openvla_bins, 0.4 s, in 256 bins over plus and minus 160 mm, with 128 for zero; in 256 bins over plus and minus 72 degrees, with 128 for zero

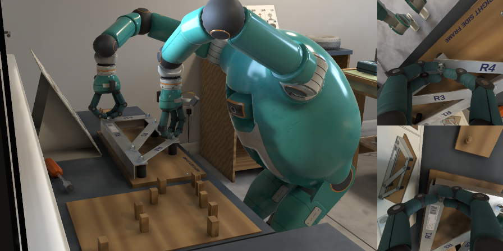R -261 -23 1547, -2 95 30, 80 -17 58, 4, tips 0 -12 129, 12 5 129, -12 13 130. L -51 34 1375, -1 95 30, -41 27 -87, 4, tips 0 14 129, 12 -11 131, -12 -5 128. Base. Camera 504, 1 -95 -30

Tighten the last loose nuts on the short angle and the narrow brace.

130 128 128 127 183 145 0 128 132 126 128 125 127 128 125 126 130 128 130 127 186 146 0 128 132 130 128 126 130 128 126 130 128 128 128
